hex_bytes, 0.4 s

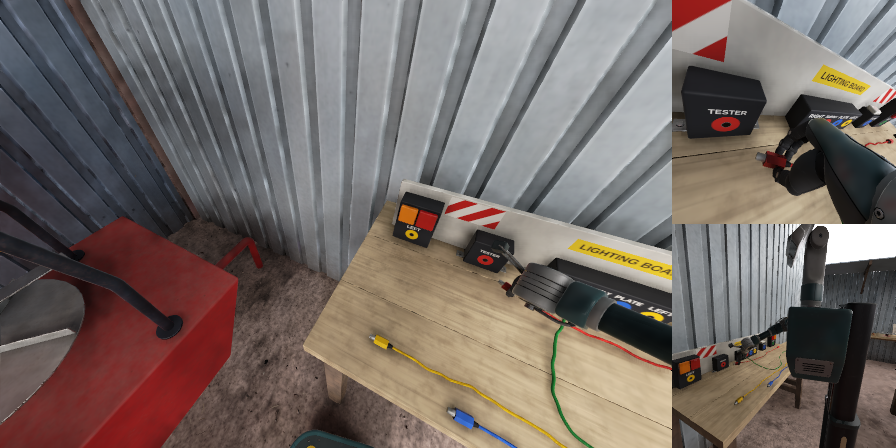R 471 577 320, 2 98 19, 91 -10 40, 14, tips 15 33 124, 24 62 125, 6 60 124, -10 42 56, -22 42 51. Base. Camera 621, 0 71 70, 100 0 0

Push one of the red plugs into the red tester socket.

89E6867A76768AFD94FE680A80E8008057EF80B7F77F17FF80480D7F2800800800800800800
